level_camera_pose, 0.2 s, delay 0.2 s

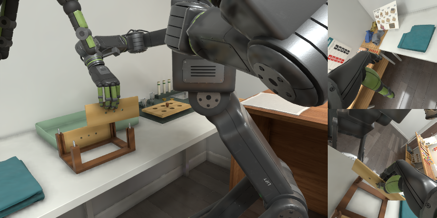R -186 239 798, 1 100 1, 67 0 -74, 2, tips 15 37 126, 21 55 127, 4 54 125, -12 50 122, -28 50 109. L -160 18 330, 1 100 0, 99 -1 12, 96, tips 15 12 123, 21 -106 124, 4 -106 125, -13 -107 122, -28 -104 102. Base. Camera 1192, -1 31 95, 100 3 0
R454560449501600501567500426002t500500500i500500500m500500500r500500500l500500500 L460504333501600500599499512096t500500500i500500500m500500500r500500500l500500500 B500500500

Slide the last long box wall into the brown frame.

R446563436500600501576501435001t499511497i499492497m500499499r500498499
